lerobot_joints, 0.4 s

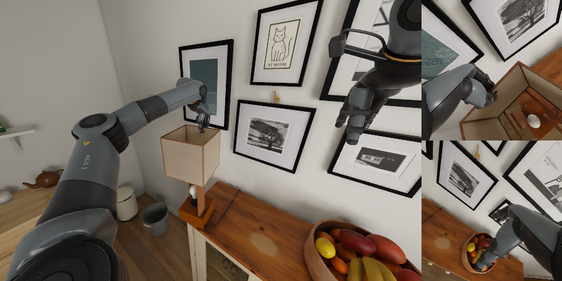R joints 112 51 -59 77 -98 99 -131, 548 -23 630, 0 0 -100, 100 0 0, 96, tips 17 -13 122, 29 106 123, 6 107 125, -18 107 121. L joints 95 84 -79 71 99 -75 10, 642 482 492, -15 0 -99, -99 -3 15, 0, tips 17 -42 122, 24 -56 123, 6 -52 124, -14 -43 56. Torso joints 880. Camera 125 54 739, 74 53 -41, 59 -81 0
{"right_j1.pos": 111.9, "right_j2.pos": 51.1, "right_j3.pos": -58.6, "right_j4.pos": 76.9, "right_j5.pos": -97.9, "right_j6.pos": 99.4, "right_j7.pos": -130.6, "right_grip.pos": 100, "right_thumb_x.pos": 16.9, "right_thumb_y.pos": -12.7, "right_thumb_z.pos": 121.9, "right_index_x.pos": 29.1, "right_index_y.pos": 106.0, "right_index_z.pos": 123.5, "right_middle_x.pos": 5.6, "right_middle_y.pos": 107.0, "right_middle_z.pos": 124.6, "right_ring_x.pos": -18.0, "right_ring_y.pos": 106.8, "right_ring_z.pos": 121.1, "left_j1.pos": 95.3, "left_j2.pos": 84.3, "left_j3.pos": -79.4, "left_j4.pos": 71.4, "left_j5.pos": 99.1, "left_j6.pos": -75.5, "left_j7.pos": 10.3, "left_grip.pos": 0, "left_thumb_x.pos": 17.0, "left_thumb_y.pos": -41.9, "left_thumb_z.pos": 122.2, "left_index_x.pos": 24.3, "left_index_y.pos": -55.6, "left_index_z.pos": 123.4, "left_middle_x.pos": 5.6, "left_middle_y.pos": -52.0, "left_middle_z.pos": 124.3, "left_ring_x.pos": -13.6, "left_ring_y.pos": -43.1, "left_ring_z.pos": 56.4, "t1.pos": 880.5}

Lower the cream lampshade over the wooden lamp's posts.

{"right_j1.pos": 111.9, "right_j2.pos": 51.1, "right_j3.pos": -58.6, "right_j4.pos": 77.0, "right_j5.pos": -97.9, "right_j6.pos": 99.4, "right_j7.pos": -130.5, "right_grip.pos": 100, "right_thumb_x.pos": 16.8, "right_thumb_y.pos": -12.7, "right_thumb_z.pos": 121.9, "right_index_x.pos": 29.1, "right_index_y.pos": 105.9, "right_index_z.pos": 123.5, "right_middle_x.pos": 5.6, "right_middle_y.pos": 107.0, "right_middle_z.pos": 124.6, "right_ring_x.pos": -18.0, "right_ring_y.pos": 106.8, "right_ring_z.pos": 121.1, "left_j1.pos": 88.5, "left_j2.pos": 86.9, "left_j3.pos": -79.5, "left_j4.pos": 77.2, "left_j5.pos": 99.6, "left_j6.pos": -67.7, "left_j7.pos": 10.0, "left_grip.pos": 0, "left_thumb_x.pos": 21.1, "left_thumb_y.pos": -72.1, "left_thumb_z.pos": 105.3, "left_index_x.pos": 23.4, "left_index_y.pos": -40.7, "left_index_z.pos": 116.8, "left_middle_x.pos": 5.6, "left_middle_y.pos": -34.5, "left_middle_z.pos": 113.7, "left_ring_x.pos": -13.5, "left_ring_y.pos": -43.2, "left_ring_z.pos": 56.4, "t1.pos": 880.5}
